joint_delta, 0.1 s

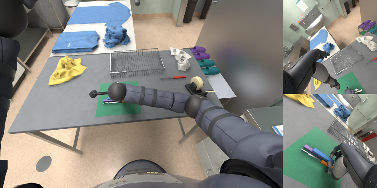R joints 51 7 -75 95 15 -92 75, 504 69 879, 0 -1 -100, 100 0 0, 3, tips 18 33 106, 18 58 108, 7 45 63, -10 43 56, -22 41 51. L joints 111 2 -71 62 67 -98 55, 610 -39 1310, 0 0 -100, -100 0 0, 96, tips 15 12 123, 21 -106 124, 4 -106 125, -13 -107 122, -28 -104 102. Torso joints 735. Base. Head -6 54. Camera 123 -7 1436, 58 -6 -81, -10 -99 0

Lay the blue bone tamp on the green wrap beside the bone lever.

R495460491452484513506497t500504497i501493497m500500500r500499500l501500501 L500499500500500500500500 B500500500 E499500
